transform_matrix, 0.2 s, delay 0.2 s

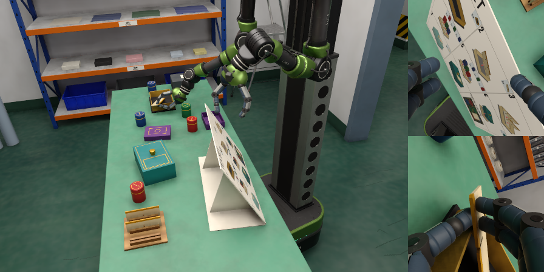R 494 -437 55, 90 -30 -30, 17 -40 90, 0, tips 0 -8 144, 12 7 146, -12 8 147. L 468 275 335, 29 25 -93, 64 -77 -1, 72, tips 0 45 145, 12 -44 147, -12 -44 147. Base. Camera 962 1111 867, -36 -76 -54, -89 45 -5
right matrix: 0.392 0.170 0.904 0.494 0.866 -0.400 -0.300 -0.437 0.311 0.900 -0.304 0.055; gripper: 0.000; thumb: 0.000 -0.008 0.144; index: 0.012 0.007 0.146; middle: -0.012 0.008 0.147
left matrix: 0.716 0.635 0.289 0.468 0.586 -0.772 0.246 0.275 0.379 -0.007 -0.925 0.335; gripper: 0.072; thumb: 0.000 0.045 0.145; index: 0.012 -0.044 0.147; middle: -0.012 -0.044 0.147
base: 0.000 0.000 0.000

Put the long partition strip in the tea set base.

right matrix: 0.392 0.173 0.904 0.494 0.866 -0.402 -0.299 -0.437 0.311 0.899 -0.307 0.103; thumb: 0.000 0.008 0.136; index: 0.012 -0.006 0.139; middle: -0.012 -0.008 0.139
left matrix: 0.716 0.635 0.289 0.468 0.586 -0.772 0.246 0.275 0.380 -0.007 -0.925 0.335; thumb: 0.000 0.046 0.146
